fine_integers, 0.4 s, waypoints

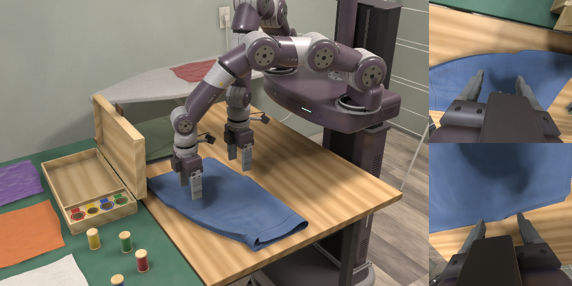R 362 6 890, 0 0 -100, 0 -100 0, 71. L 555 37 877, -1 1 -100, 0 -100 -1, 71. Base. Camera 1006 1015 1615, -42 -77 -48, -86 50 -4
36164,597,88979,-31402,21,-17,7079,55462,3674,87699,-31341,21,219,7125,0,0,0

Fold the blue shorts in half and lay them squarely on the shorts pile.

35882,2187,82705,-31352,19,-64,7079,55873,2257,81869,-31370,17,111,7125,-4,3,0
